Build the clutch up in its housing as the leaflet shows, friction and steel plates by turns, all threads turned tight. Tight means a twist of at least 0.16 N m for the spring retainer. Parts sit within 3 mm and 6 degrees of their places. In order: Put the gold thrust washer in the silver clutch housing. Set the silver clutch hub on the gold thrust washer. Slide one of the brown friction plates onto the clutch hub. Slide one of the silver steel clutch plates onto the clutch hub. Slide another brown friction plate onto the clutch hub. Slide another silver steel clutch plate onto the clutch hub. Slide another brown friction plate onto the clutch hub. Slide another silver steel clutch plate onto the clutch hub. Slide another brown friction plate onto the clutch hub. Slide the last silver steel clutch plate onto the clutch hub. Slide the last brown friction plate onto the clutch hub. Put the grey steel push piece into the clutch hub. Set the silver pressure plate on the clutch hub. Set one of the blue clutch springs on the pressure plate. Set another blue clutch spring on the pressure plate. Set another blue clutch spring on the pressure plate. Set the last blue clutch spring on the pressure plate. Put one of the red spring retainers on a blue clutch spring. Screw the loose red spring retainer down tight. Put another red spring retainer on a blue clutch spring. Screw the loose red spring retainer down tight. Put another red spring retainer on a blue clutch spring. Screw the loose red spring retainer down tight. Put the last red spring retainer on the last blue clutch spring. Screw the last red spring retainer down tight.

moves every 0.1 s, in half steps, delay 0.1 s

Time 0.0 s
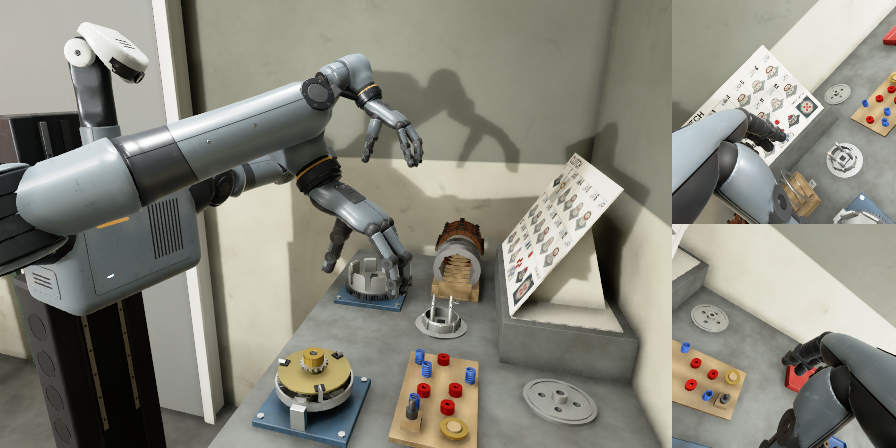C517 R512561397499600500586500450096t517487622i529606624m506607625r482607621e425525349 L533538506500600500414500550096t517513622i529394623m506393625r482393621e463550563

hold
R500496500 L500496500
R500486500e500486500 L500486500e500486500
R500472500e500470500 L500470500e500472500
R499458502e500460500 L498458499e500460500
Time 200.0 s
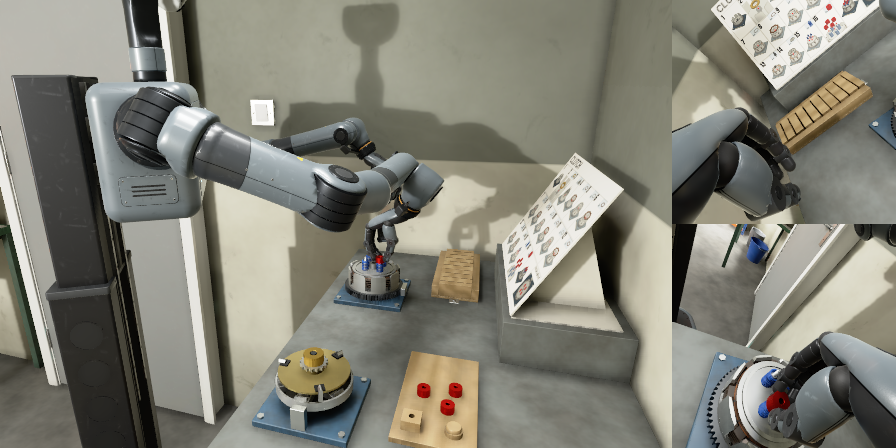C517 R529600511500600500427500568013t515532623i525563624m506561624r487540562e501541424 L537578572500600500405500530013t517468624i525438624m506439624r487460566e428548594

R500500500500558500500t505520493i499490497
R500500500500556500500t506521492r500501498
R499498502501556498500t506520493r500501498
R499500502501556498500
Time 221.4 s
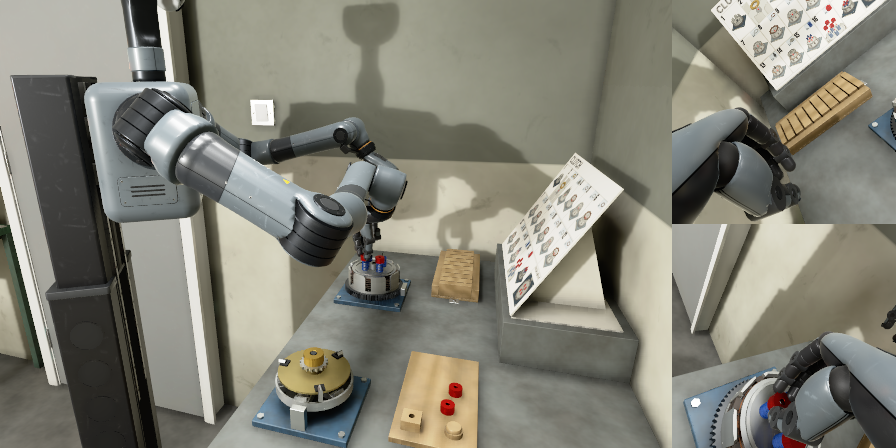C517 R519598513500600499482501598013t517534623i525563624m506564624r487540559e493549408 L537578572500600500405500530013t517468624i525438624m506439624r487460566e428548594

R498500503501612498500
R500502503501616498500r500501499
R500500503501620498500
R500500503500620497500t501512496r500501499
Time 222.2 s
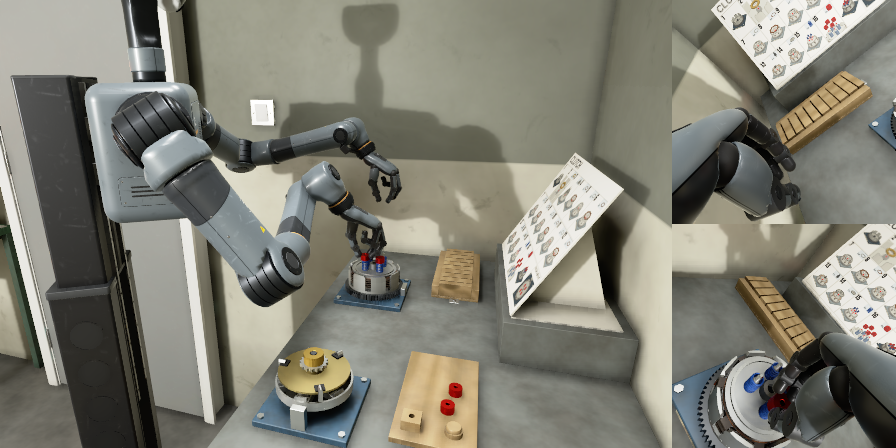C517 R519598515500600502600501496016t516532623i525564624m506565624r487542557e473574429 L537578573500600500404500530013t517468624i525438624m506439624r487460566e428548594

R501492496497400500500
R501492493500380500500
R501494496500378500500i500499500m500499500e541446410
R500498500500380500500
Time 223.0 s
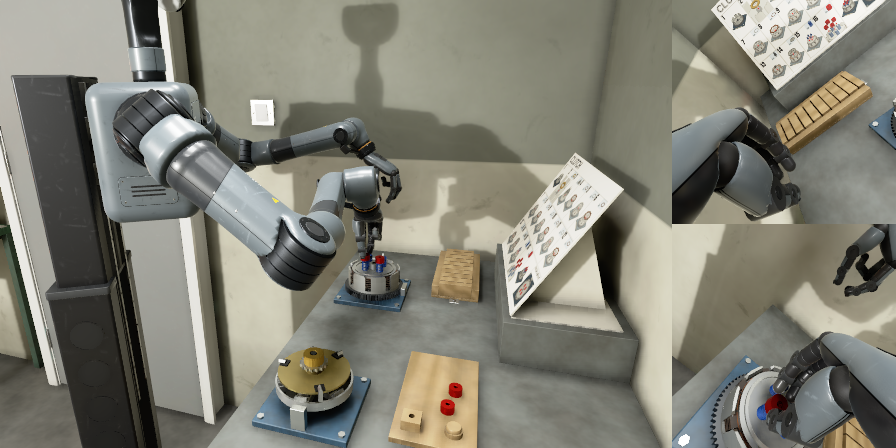C517 R519597514501600499515501599018t517530623i525565624m506565624r487541559e489554405 L537578572500600500404500530013t517468624i525438624m506439624r487460566e428548594

R503504500500390503500t500502501i500498501m500497501r500500505
R500506503500384503500t500505500i500502501m500496501r500500504
R502504504500410503500t500502500i500501500m500501500
R500502500500498503500t501504499i500499499m500500499
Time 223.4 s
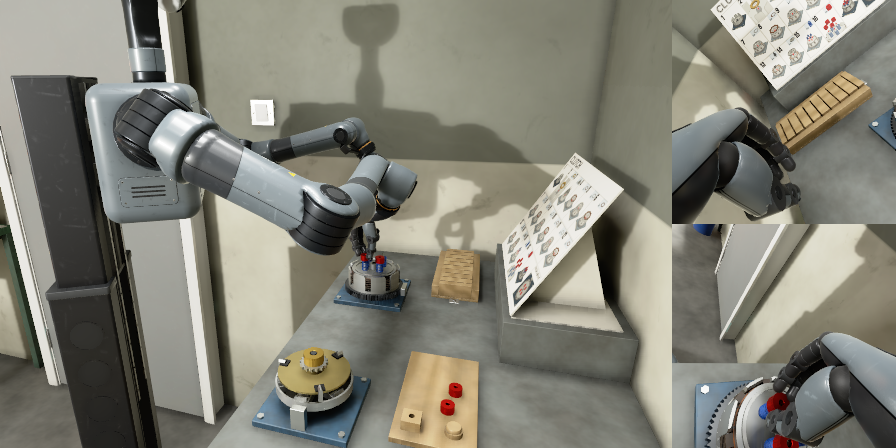C517 R519598513501600500437501578018t517531624i525566625m506564625r487540566e498545417 L537578572500600500404500530013t517468624i525438624m506439624r487460566e428548594

R497502498500578500500t501510497i500495499m500498498r500500497
R497500495500608500500t501516494i499493498m500494497
R494498498500610500500t502514495m500495498r500500497
R495498503501606498500i499491498m500494498r500500497
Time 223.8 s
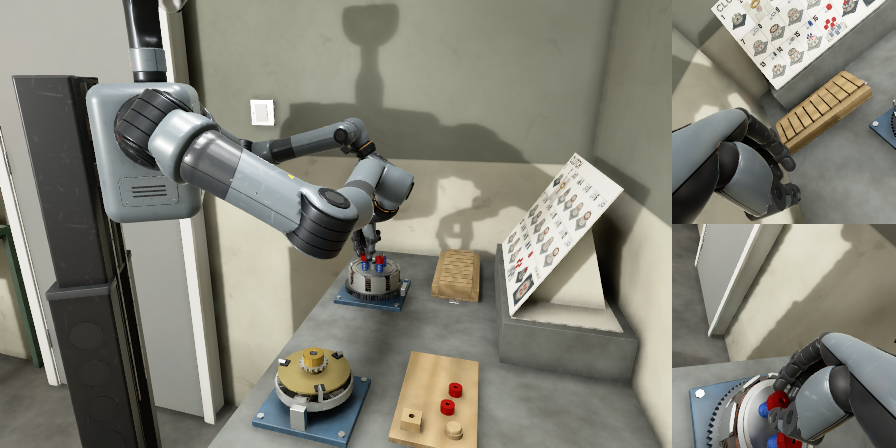C517 R520599513500600499467501594014t516534623i525566625m506563624r487540564e496547410 L537578572500600500405500530013t517468624i525438624m506439624r487460566e428548594

R495498506501604498500r500500497e451558479
R495498503501610498500r500500497
R496498502501616498500t504513496r500500497
R496498505501620498500
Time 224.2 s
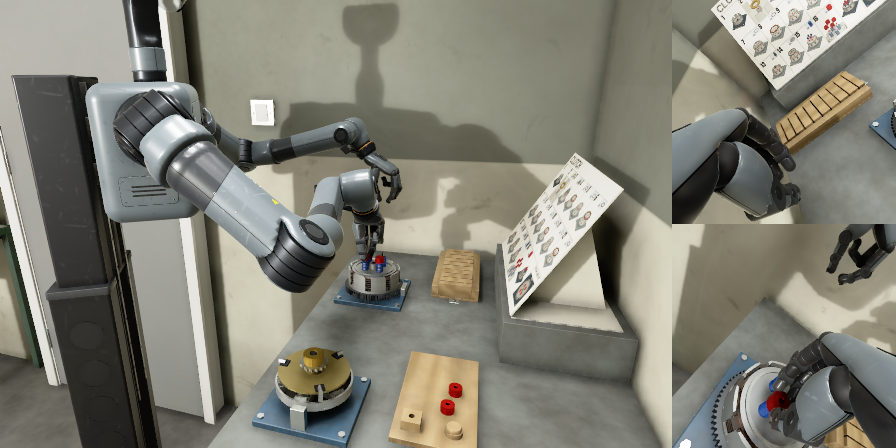C517 R519599513499600499544501590014t515533623i525565625m506562623r487540561e486558405 L537578572500600500405500530013t517468624i525438624m506439624r487460566e428548594

R498498506500622497500t504512497i499493498m500496499r500501498
R501498506500620497500t501506498i500497499m500498499r500501500
R499498504498618499500t499500500i500501500m500501500r500500501e472528613
R499496502498552499500t500499500m500502500
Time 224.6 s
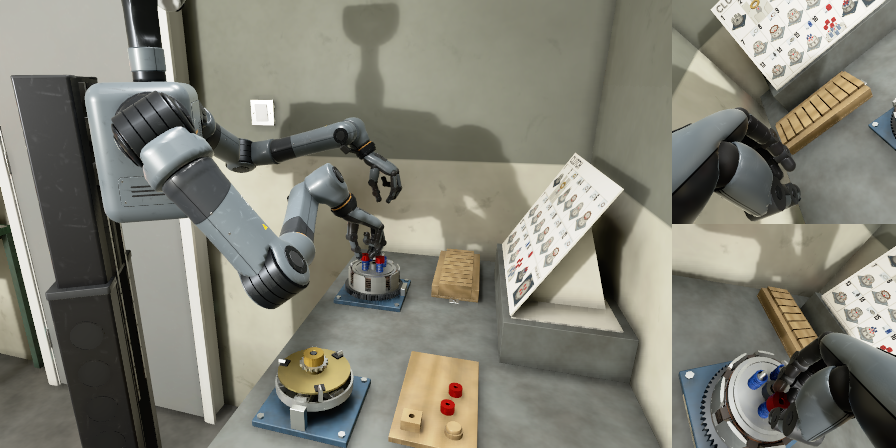C517 R519598514499600501597500522014t516533623i525565625m506562623r487541558e476571421 L537578572500600500404500530013t517468624i525438624m506439624r487460566e428548594

R500492500498456499500i500502500m500502500
R501492496497396500500
R499492494500380500500i500501500e537456402
R500494497500380500500i500499500e544442412
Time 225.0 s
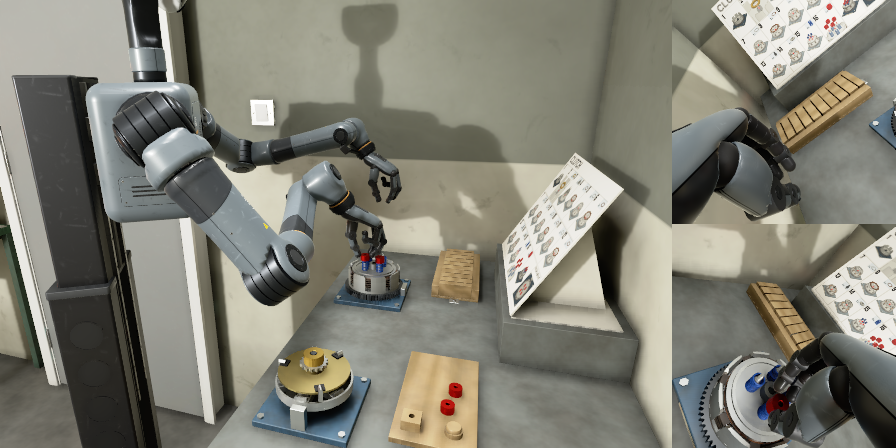C517 R519597514500600500594501534018t515531623i525567625m506565624r487541560e477570419 L537578573500600500404500530013t517468624i525438624m506439624r487460566e428548594

R500496500500380500500t500498500i500499500r500500503
R502498501502382501500t501497500m500501501r500500505
R504498498502388501500r500500505
R505500497500392503500t501498500
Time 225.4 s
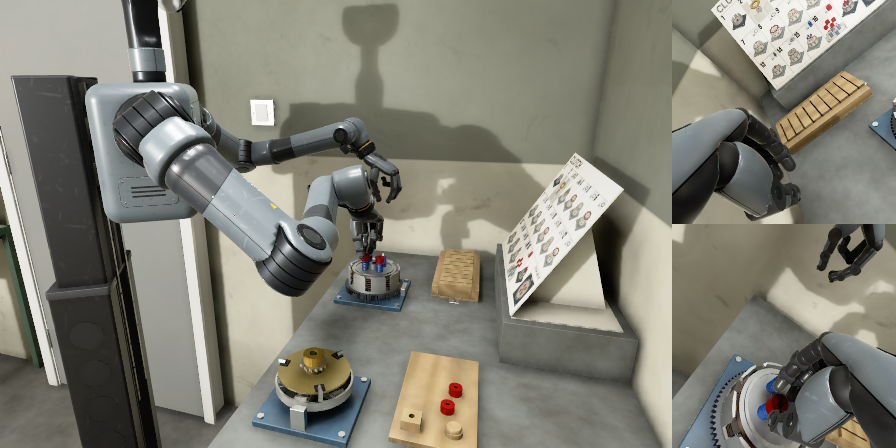C517 R519597514501600499523501597020t516529623i525566625m506565624r487540563e491552404 L537578572500600500404500530013t517468624i525438624m506439624r487460566e428548594

R504502498500390503500r500500502e542452546
R503502502500388503500t500503500m500496500r500500502
R502506504500384503500m500500501
R499506502500418503500m500501500
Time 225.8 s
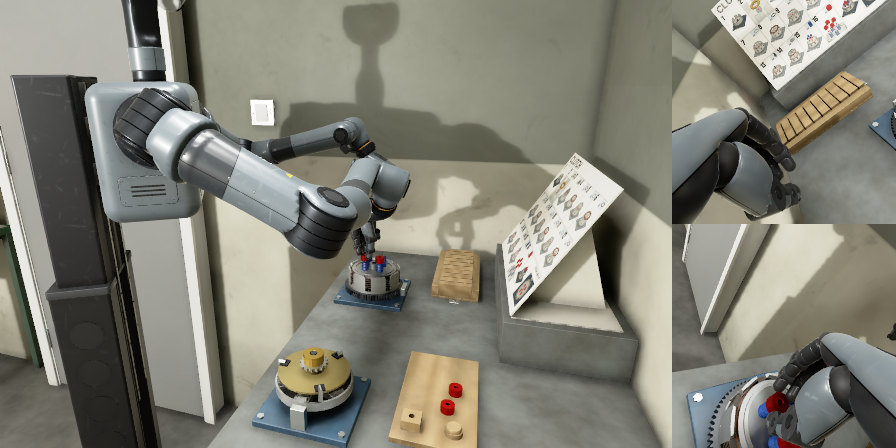C517 R520598513501600499454501589020t517529623i525566625m506565624r487540566e497545413 L537578572500600500404500530013t517468624i525438624m506439624r487460566e428547594

R498504499502508501500t500503501
R498500499500584500500t501502500i500498500m500497499
R495498496500608500500t501507498i500495499m500494499r500500498
R494498498500608500500t502512496i499493498m500492498r500500497
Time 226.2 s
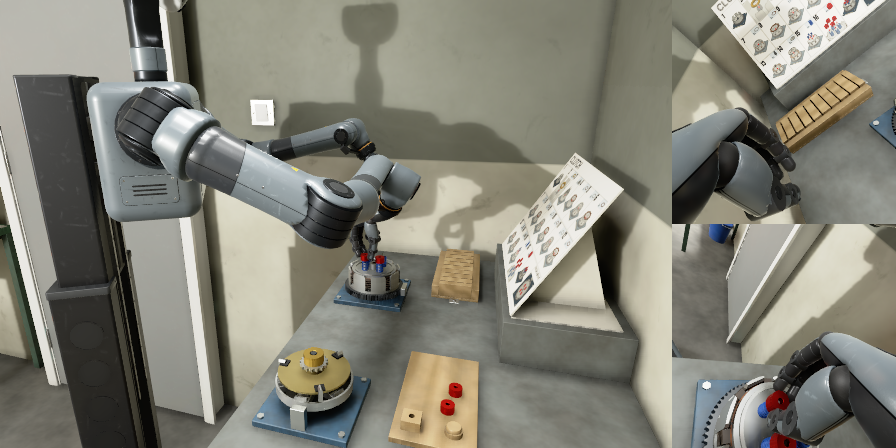C517 R520599514500600499449501586018t516531624i525566625m506565624r487540567e497545414 L537578573500600500404500530013t517468624i525438624m506439624r487460566e428548594

R496500502500606500500t501512496i499493498m500492497
R496500505503606500500t501512496i499492498m500490496r500500497e453558475
R498498503504610498500m500491497r500500497
R498498503501616498500t502513496
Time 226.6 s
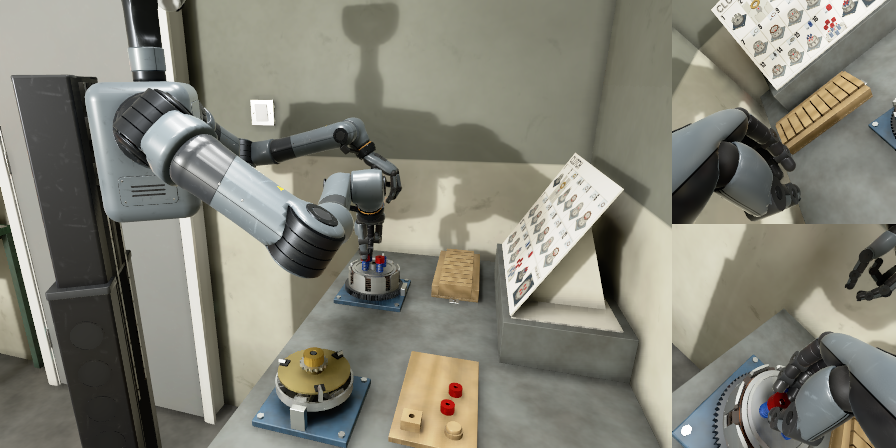C517 R519599513499600499525502597013t516533623i525563624m506563624r487540564e490553404 L537578572500600500405500530013t517468624i525438624m506439624r487460566e428548594

R499498504501620498500r500500497
R500498503501624498500t502511497i500494498m500492497
R500498503500622497500t501505499i500498500m500497499r500500499
R500498503500620497500t499500500i500501500m500501500r500500502e470530612
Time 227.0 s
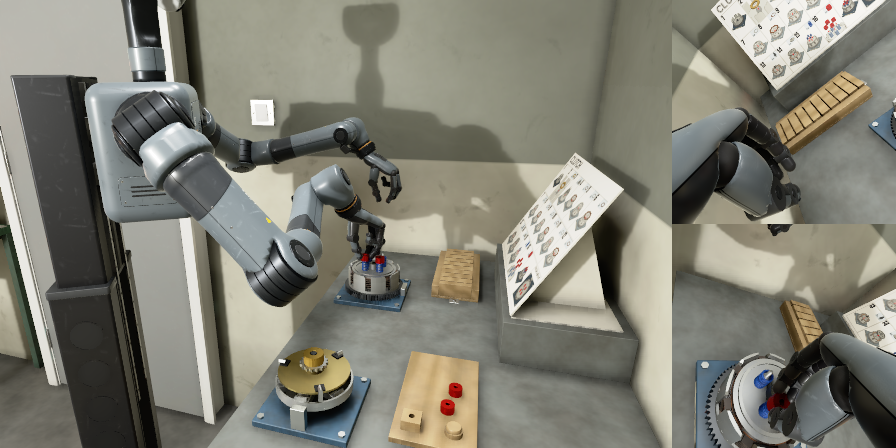C517 R519599514498600500590501543013t517533623i525563624m506562624r487541560e479568415 L537578572500600500404500530013t517468624i525438624m506439624r487460566e428548594

R500496500500552497500t501500500i500502500m500501500
R500492500498454499500t501499500i500502500m500502500
R500490497500398500500
R501492496502382501500i500501500m500502500e536456401
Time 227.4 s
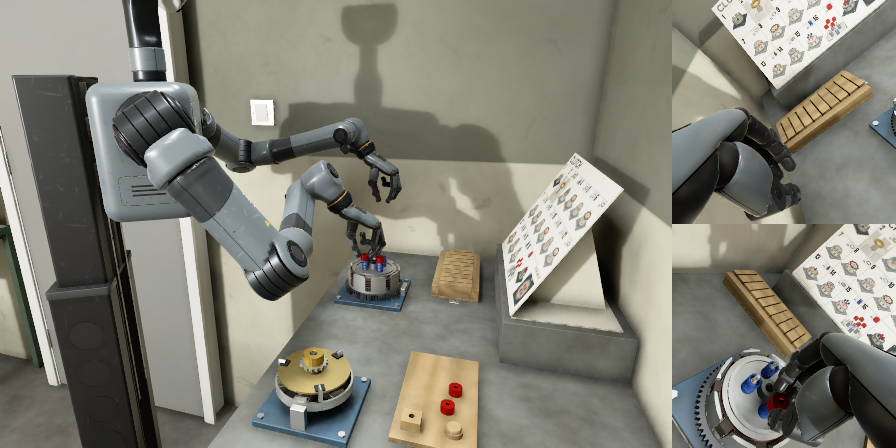C517 R519598514500600499599501513017t516531623i525566625m506564625r487541562e477570424 L537578573500600500404500530013t517468624i525438624m506439624r487460566e428548594

R500494497502380501500t499499500i500499500e543440411
R500496500502380501500i500499500m500501500
R502496501503384500500t500499500
R504496498503392502500r500500501
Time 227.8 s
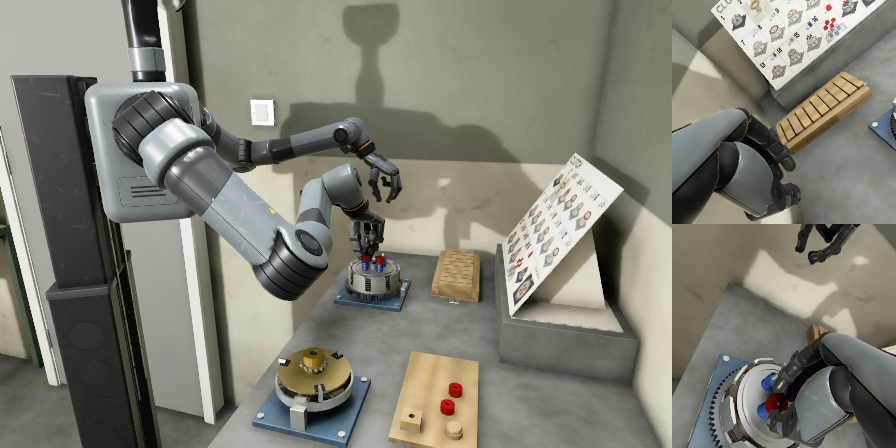C517 R518597513500600498552502585019t516530623i525565625m506566625r487541562e486559406 L537578572500600500405500530013t517468624i525438624m506439624r487460566e428548594

R504498498503396502500t501499500i500501500r500500503
R504500501502396501500t500498500e540454540
R503502502500396503500t500502500i500496500m500496500r500500504
R500504503500390503500t500501500i500499500m500499500
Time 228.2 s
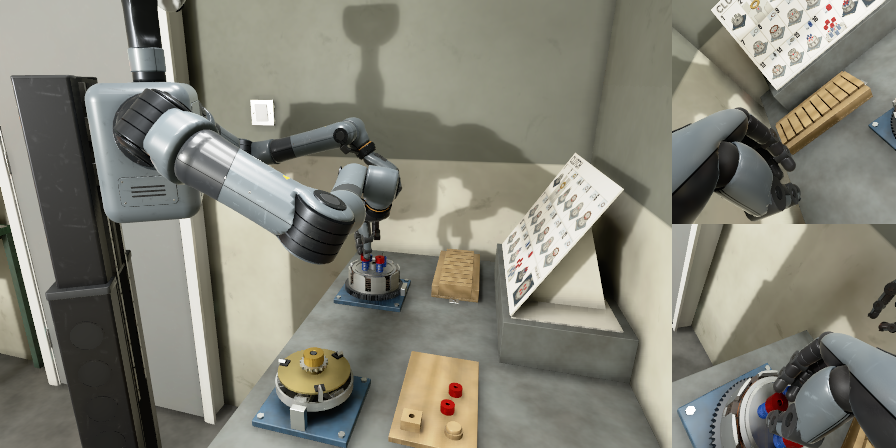C517 R519598513501600499475501597020t517529623i525566625m506566625r487540564e496545408 L537578572500600500404500530013t517468624i525438624m506439624r487460566e428548594

R500504503500394503500t501505499i500497499m500498499r500500501
R500502500500434503500t501509497i500495498m500497498r500500497
R498500499499476502500t502514496i499493498m500494497
R498498499t501513496r500500497
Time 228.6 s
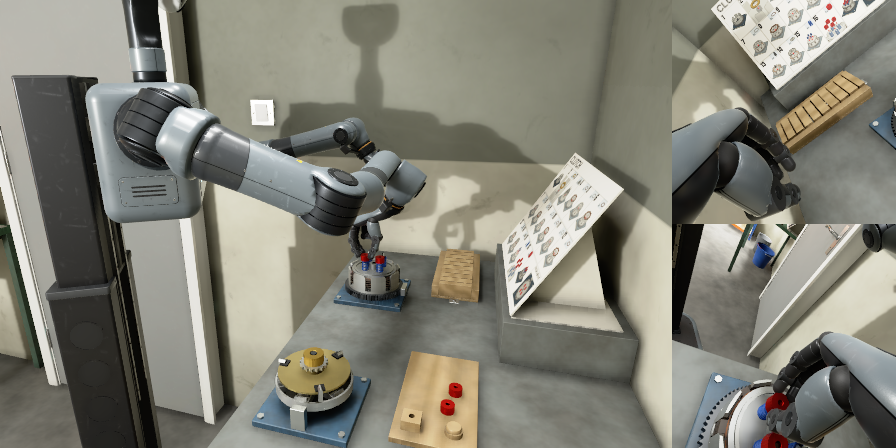C517 R520599513500600500420500560016t517531623i525564624m506563624r487540566e500541424 L537578573500600500404500530013t517468624i525438624m506439624r487460566e428548594

Rt500510498i500495499m500496499r500500497
R497498500500512500500t500509498r500500497
R497500500500554500500t501511497i500494498m500495498r500500497
R498500499500596500500t501508498i500496499m500497499r500500497
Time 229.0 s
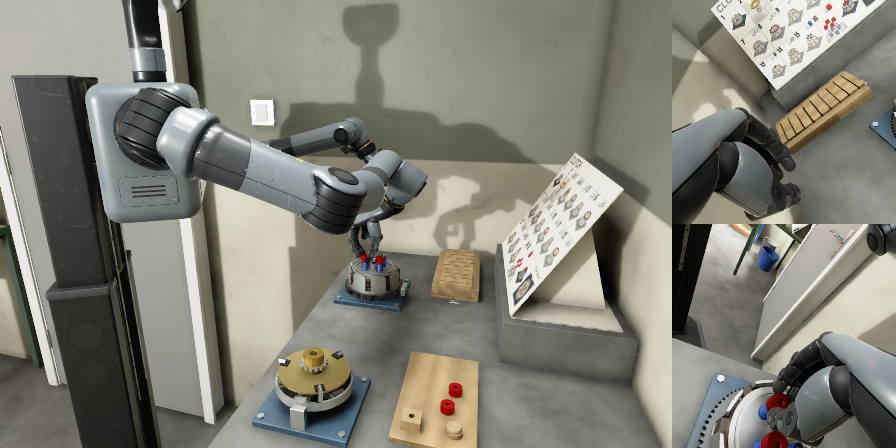C517 R520598513500600500424500565014t516532623i525563624m506563624r487540561e500542420 L537578573500600500404500530013t517468624i525438624m506439624r487460566e428548594

R498500499501610498500m500497499
R498500499501608498500t502511496i500495498m500496498r500501498
R497502500502604501500t502512496i500493498m500494498r500501498
R498502503503604500500
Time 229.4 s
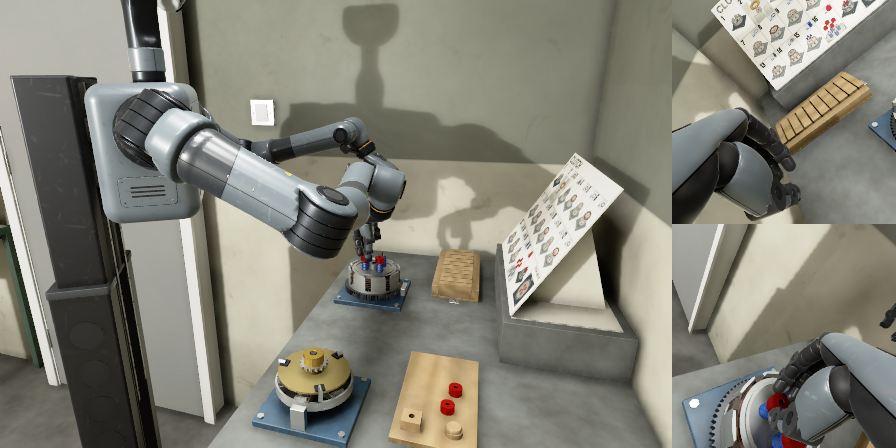C517 R519598513500600499483501599014t516533623i525564624m506563624r487541558e495546407 L537578572500600500405500530013t517468624i525438624m506439624r487460566e428548594

R498500503501608498500m500494498r500501499e450572499
R499500502501614498500
R500500503501620498500r500501499
R500500503498622499500
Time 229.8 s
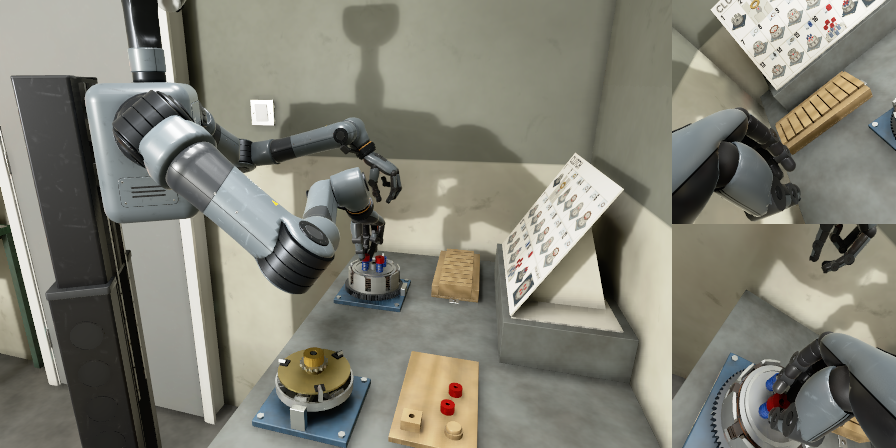C517 R519598514499600500559501581013t516533623i525563624m506563624r487542557e486559406 L537578572500600500405500530013t517468624i525438624m506439624r487460566e428548594

R500500503498622499500t501506498i500497499m500497499
R502500501498622499500t500501500i500501500m500500501r500500501e469534613
R500496500497568498500t500499500m500501500
R500494500497472498500t500499500i500502500m500502500
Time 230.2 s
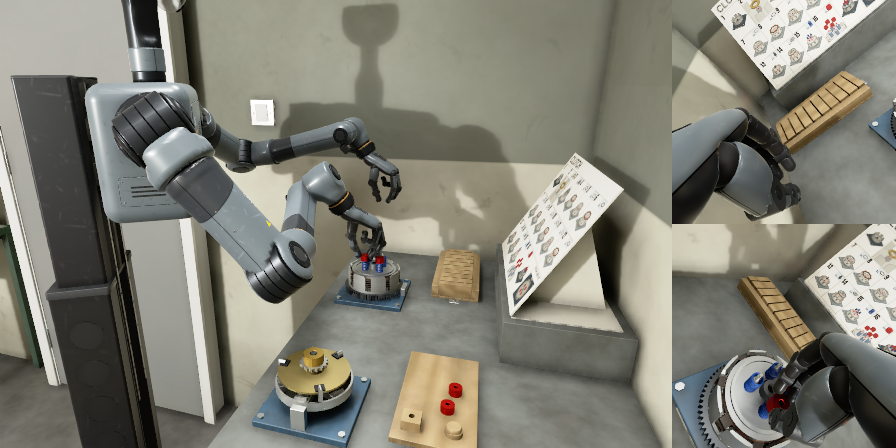C517 R519598514499600501600501504015t516532623i525564624m506563624r486543556e477570426 L537578572500600500404500530013t517468624i525438624m506439624r487460566e428548594

R500492497498404499500
R499492494500382500500e535456398
R501494496502380501500i500499500e541440407
R501496498502380501500t501498500i500500501r500498504
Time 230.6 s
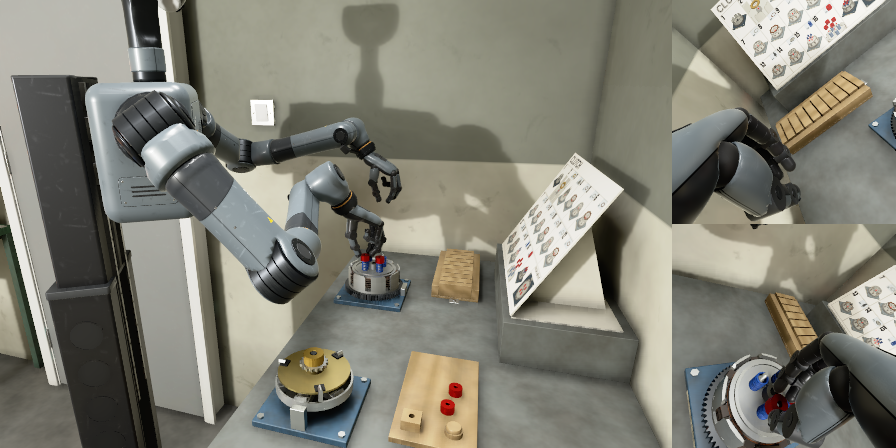C517 R519597514500600499586500550018t516531623i525565624m506565624r486543557e482565414 L537578572500600500405500530013t517468624i525438624m506439624r487460566e428548594

R503498500502382501500t501497500m500501500r500498506
R503498500502390501500t501497501i500501500r500498507
R504498498502394501500r500499505
R504500498502396501500r500500503
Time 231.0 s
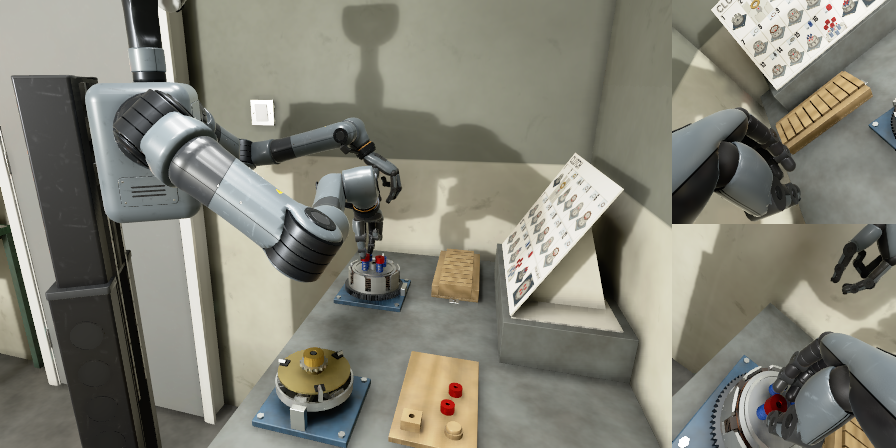C517 R519597514500600499518501598020t517529623i525566625m506566624r487540563e492550404 L537578572500600500404500530013t517468624i525438624m506439624r487460566e428548594

R503502500500394503500t500502500i500497500m500499500r500500502e531470561
R502504501500388503500t500505500i500495500m500496500
R500506503500394503500t500505500i500499500
R500504503500470500500t500501500i500498499m500501500
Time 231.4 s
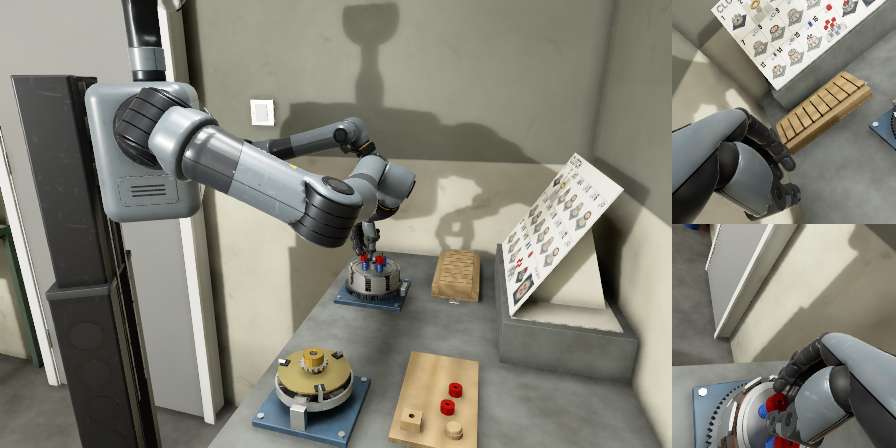C517 R519598513501600500442501582019t517530624i525565625m506565624r487540566e499542415 L537578572500600500404500530013t517468624i525438624m506439624r487460566e428547594

R498502499500560500500t500504499i500497499m500500499
R497502495500600500500t501510497i499494499m500497499r500500497
R495500496502602501500t502515495i499491498m500494498
R497500500502602501500r500500497
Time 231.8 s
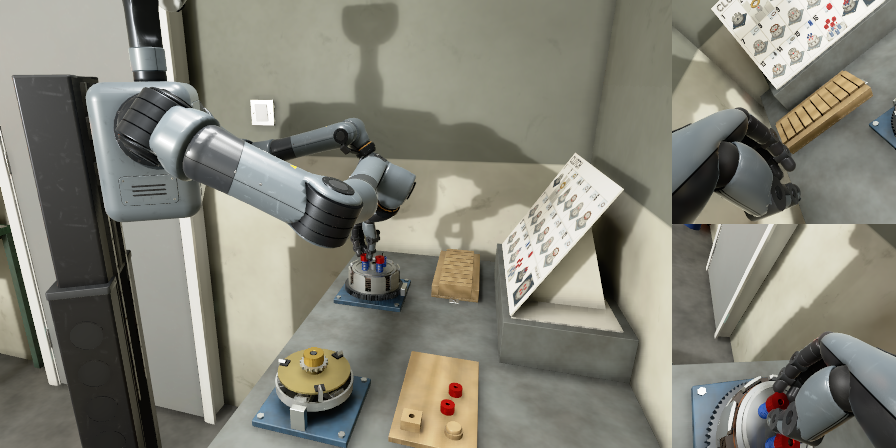C517 R519599513501600499460501592016t516532623i525565625m506564624r487540566e498543411 L537578572500600500404500530013t517468624i525438624m506439624r487460566e428548594

R498500503500600500500t503514496i499489497m500493498r500500497
R498500503500602500500r500500497
R498500503501610498500r500500497
R498500503501616498500r500500497
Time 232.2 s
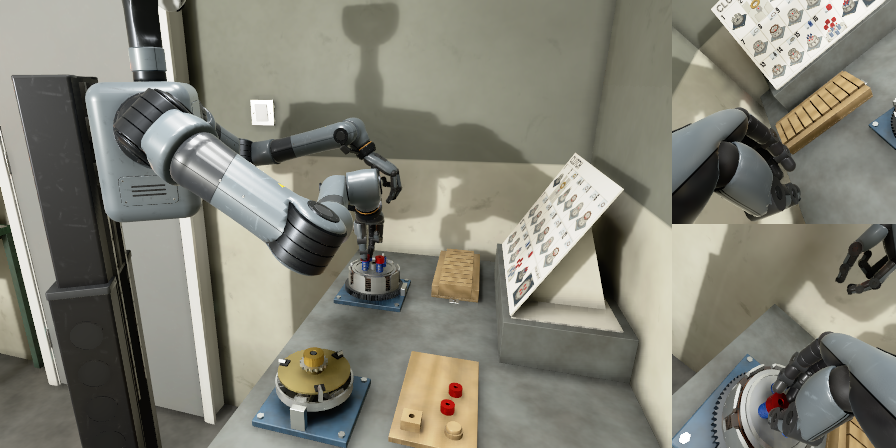C517 R519598513499600499533501594014t516532623i525563625m506562624r487540562e491551403 L537578572500600500405500530013t517468624i525438624m506439624r487460566e428547594

R498500503500620497500
R499500504498622499500t502510497i499493498m500496498
R500500503498622499500t501503499i500498499m500499499r500500501
R500498503498598499500t500499500i500501500m500501500e477526597
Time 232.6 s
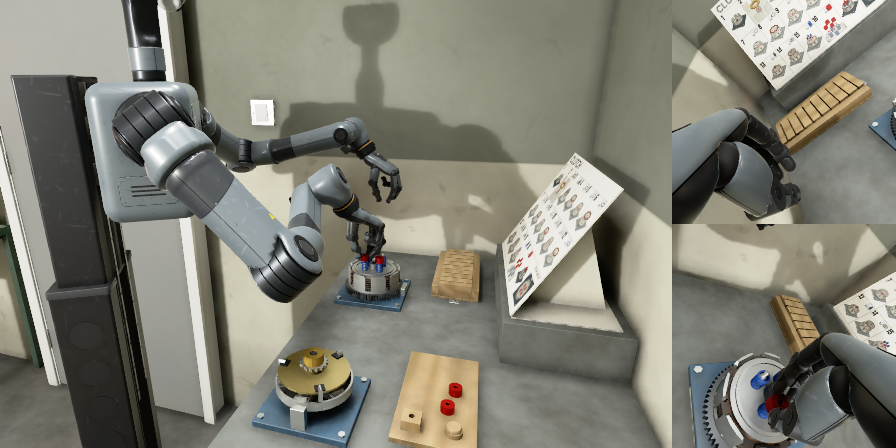C517 R519598514499600501594501534014t516532623i525563625m506562624r487540559e481566416 L537578572500600500405500530013t517468624i525438624m506439624r487460566e428547594

R499496502498512499500i500502500m500502500
R500492500498426499500t500499500i500502500m500502500
R499492494498388499500t500498500i500503500m500502500e534458402
R499492494498380499500t500498500
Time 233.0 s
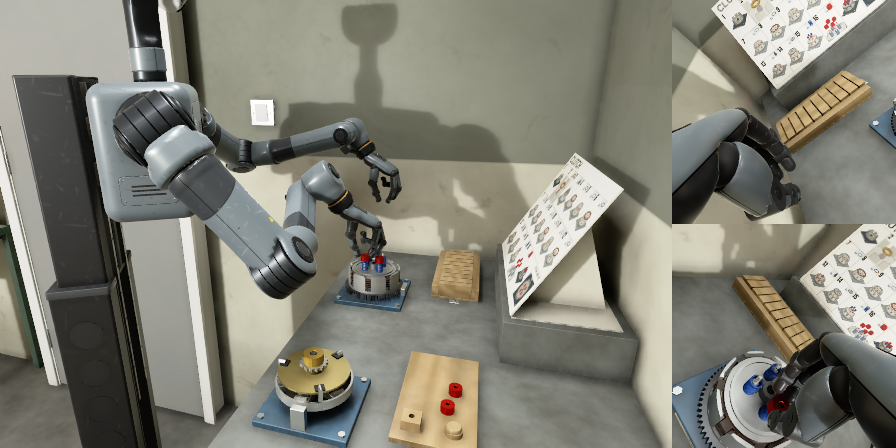C517 R519598515500600501598500521018t516530623i525565625m506564624r487540560e480568420 L537578573500600500404500530013t517468624i525438624m506439624r487460566e428548594

R500496497499378502500t501498500i500501500r500500503
R502498501500382503500r500500505
R504498501502388501500i500499500r500500505
R504498498502396501500r500500504
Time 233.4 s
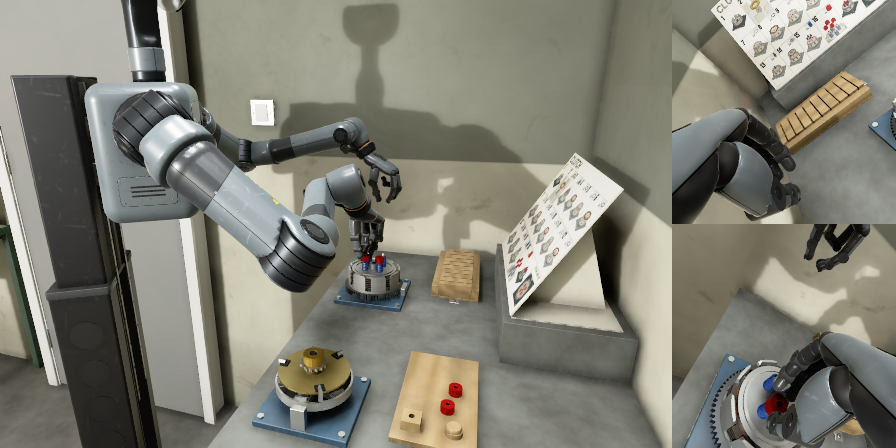C517 R518597514500600499545501589022t516528623i525567625m506566624r487540562e489554404 L537578572500600500405500530013t517468624i525438624m506439624r487460566e428548594

R505500497502400501500
R504502498502400501500
R503502502500396503500t500504500i499494499m500496500
R502504504499388502500i500498499
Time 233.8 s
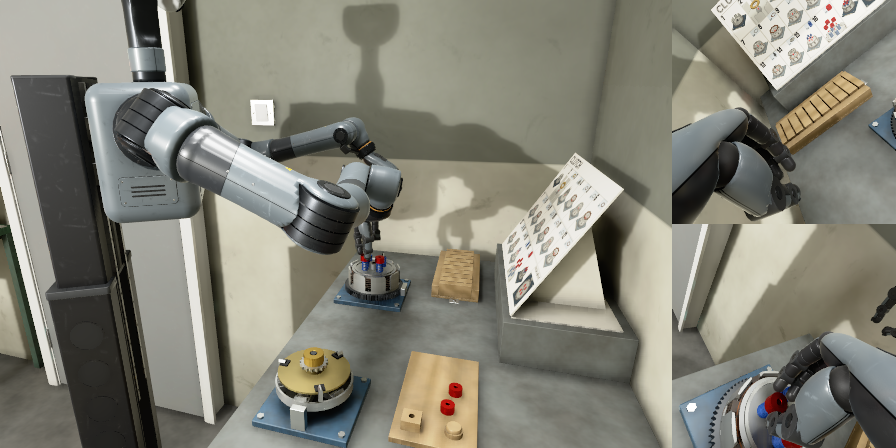C517 R519598513501600500471501596022t516528623i525567625m506566624r487540566e498542408 L537578572500600500404500530013t517468624i525438624m506439624r487460566e428548594

R500504503500418503500t500504500i500499500m500501500
R497504500499508502500t501501500i500498500m500501500
R497504498497584500500t501506498i500495499m500498499r500500498
R494502495500606500500t502513496i499492498m500494498r500500497e469530417
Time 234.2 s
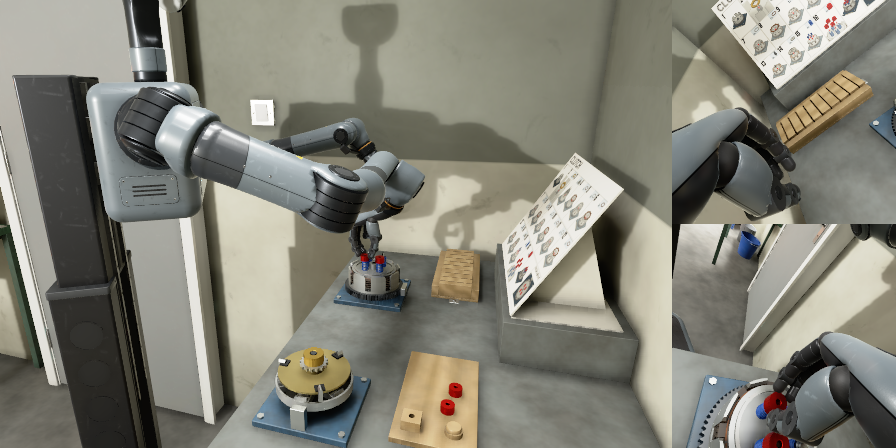C517 R520598514501600499433501575018t516531624i525565625m506565624r487540566e501540418 L537578573500600500404500530013t517468624i525438624m506439624r487460566e428548594

R494500498503606500500t502515495m500493497e458548434
R498500503503606500500t502513496i499491498m500493498r500500497
R499500504502606501500m500492497r500500497e452562477
R498500503501610498500
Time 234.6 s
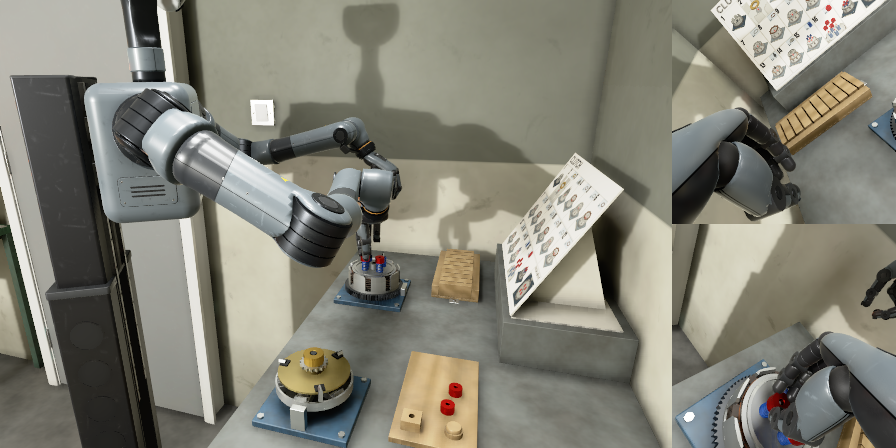C517 R519599513500600499505501600013t516533623i525563625m506563624r487540563e493548404 L537578572500600500405500530013t517468624i525438624m506439624r487460566e428548594

R498500503501618498500r500500497
R500500503501622498500
R500498503501622498500t502511497i499493498m500494498r500500498
R500498503498622499500t501505499i500497499m500498499r500501500e467548602
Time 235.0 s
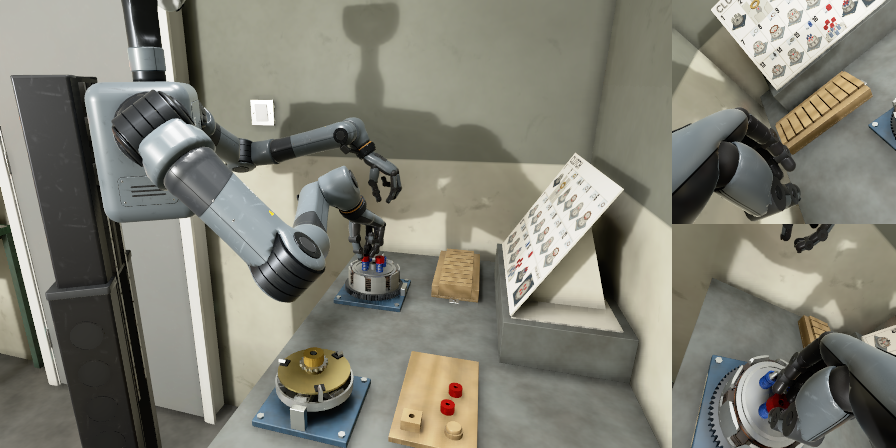C517 R519598514499600500578501562013t516533623i525563625m506562624r487540560e482564410 L537578572500600500404500530013t517468624i525438624m506439624r487460566e428547594

R500498503498618499500t499500500i500501500m500501500r500500502
R500496500498552499500t500499500r500500502
R500494500498456499500t501499500i500502500m500502500e515486458
R500492497498398499500t501498500i500502500m500502500
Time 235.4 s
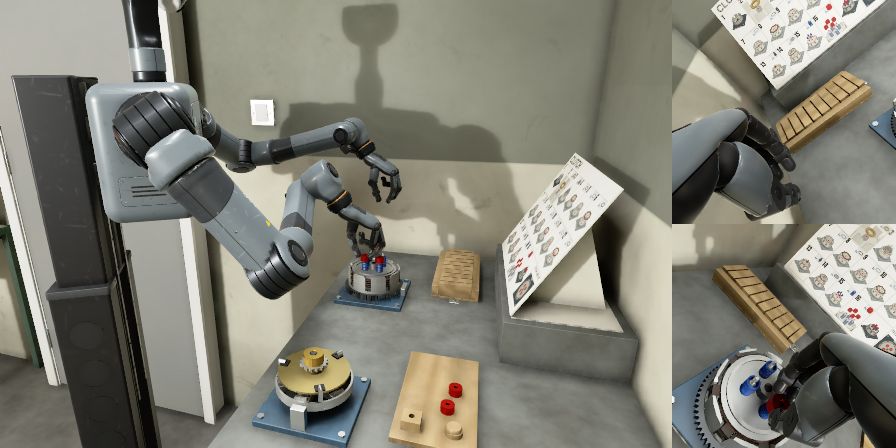C517 R519598514499600500600501498016t515531623i525564625m506564624r487540561e477571428 L537578573500600500404500530013t517468624i525438624m506439624r487460566e428548594

R499492494500382500500
R500494497502380501500m500501500e539440413
R500496500502380501500t500499500i500501500r500500502
R502498501502384501500r500500503
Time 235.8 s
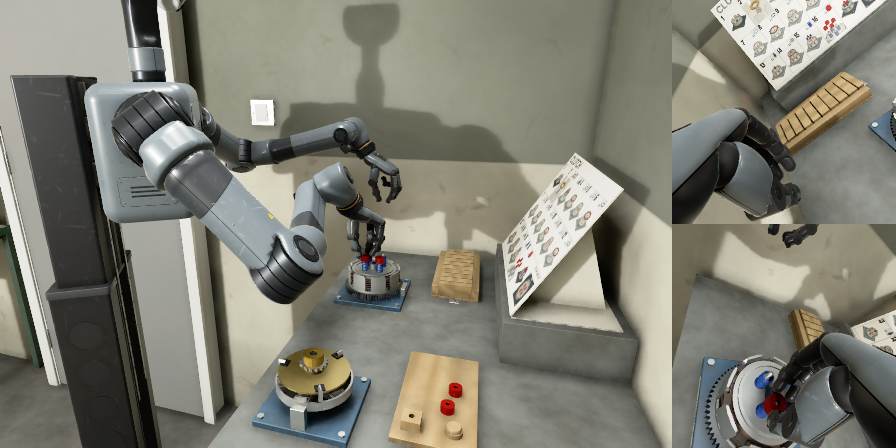C517 R519597513500600499570501571020t516530623i525566625m506566624r487540561e484562409 L537578572500600500405500530013t517468624i525438624m506439624r487460566e428548594

R503498500503392502500t500499500r500500504
R504498498503396502500t500499500r500500503
R504500498502396501500r500500503
R503502502500394503500t501502500i500495499m500498500e533472567
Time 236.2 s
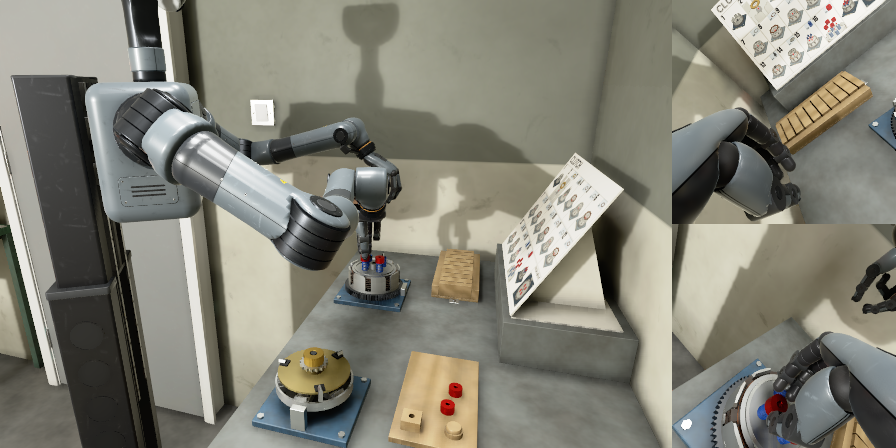C517 R519597513501600499485501599021t516529623i525567625m506566624r487540565e496544407 L537578572500600500404500530013t517468624i525438624m506439624r487460566e428548594

R502504504499388502500t501504500i499494499m500496500
R500504503500392503500i500499500
R500502500500434503500t500503500m500496500
R498500499499476502500t500502499i500497499m500500499
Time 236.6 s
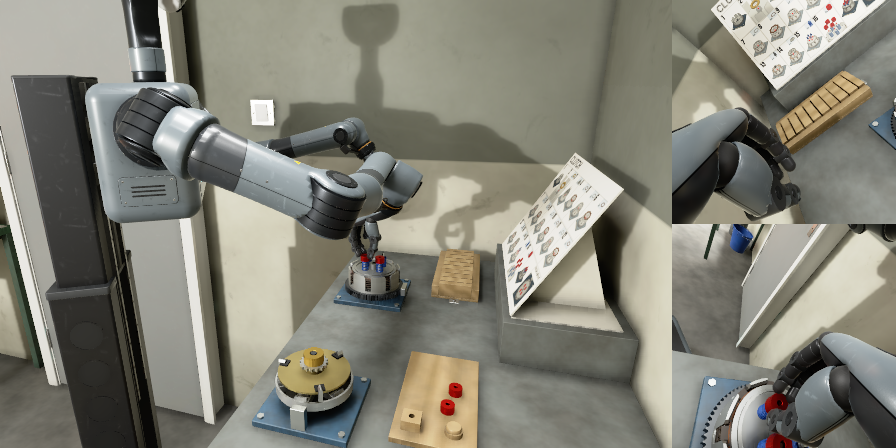C517 R520598513501600500425500566016t517531623i525564625m506563624r487540567e500541421 L537578573500600500404500530013t517468624i525438624m506439624r487460566e428548594

Rt500508497i499493498m500498499r500500497
Rt500509497
R499500502500512500500t501510497m500496498r500500497
R499502502500554500500t501510497i500494498m500495498r500500497
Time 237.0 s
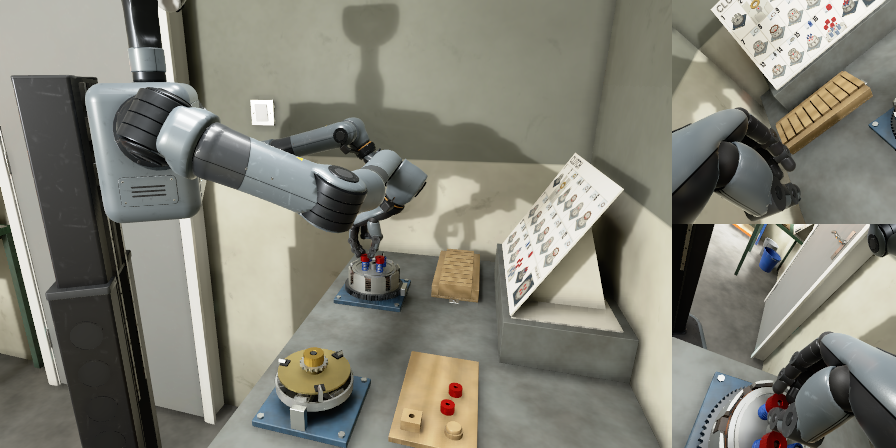C517 R520598513500600500419500558014t517533622i525563624m506562624r487540564e501540425 L537578572500600500404500530013t517468624i525438624m506439624r487460566e428548594

R498502499500596500500t501509498m500497499r500500497
R497502498500608500500t502510497m500497499r500500497
R497502498500604500500t502512496i499493498m500495498r500500497
R497502500502600501500t503511497
